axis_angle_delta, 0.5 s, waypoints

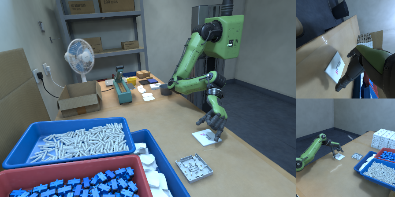R 490 -419 37, 1 -60 -80, 100 0 1, 72, tips 15 -12 123, 16 105 124, 6 44 74, -10 40 66. Camera 941 -776 435, -88 24 -41, 30 95 -8

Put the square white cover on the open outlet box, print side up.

position: 0.1 0.2 -2.6; rotation: 0.87 0.39 0.32 0.4; gripper: 7.2; thumb: 0.0 0.0 0.0; index: 0.0 0.0 0.0; middle: 0.0 0.0 0.0; ring: 0.0 0.0 0.0
